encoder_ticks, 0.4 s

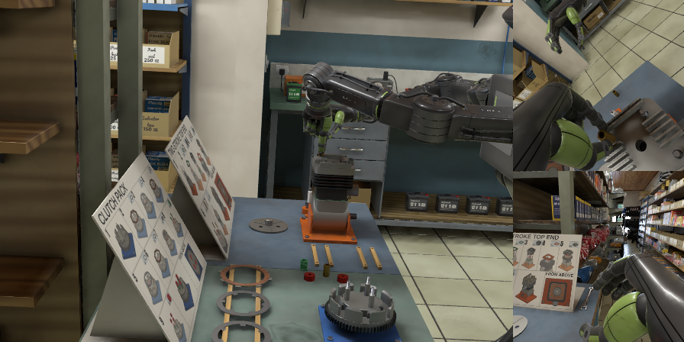R joints 57 84 -70 108 -165 0 -74, 540 -322 215, 48 62 -62, 86 -17 49, 47, tips 15 16 124, 21 78 126, 4 78 126, -13 78 122, -28 80 109. L joints 91 9 -77 51 113 -79 -55, 559 -37 228, -1 -1 -100, 12 99 -1, 4, tips 15 -33 124, 19 -58 126, 6 -45 62, -10 -43 56, -22 -41 51. Torso joints 463. Base. Camera 733 1591 611, 0 -96 -27, -100 -1 5
2698,3004,1246,3275,172,2050,1206,47,15,16,124,21,78,126,4,78,126,-13,78,122,-28,80,109,3082,2145,1177,2629,3331,1149,1426,4,15,-33,124,19,-58,126,6,-45,62,-10,-43,56,-22,-41,51,463,0,0,2048

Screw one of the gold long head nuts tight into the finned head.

2706,3004,1239,3275,173,2050,1207,47,15,16,124,21,77,126,4,78,126,-13,78,122,-28,80,109,3123,2233,1081,2826,3255,1328,1780,11,14,-29,124,16,-65,126,6,-43,69,-10,-42,61,-22,-40,55,463,0,0,2048
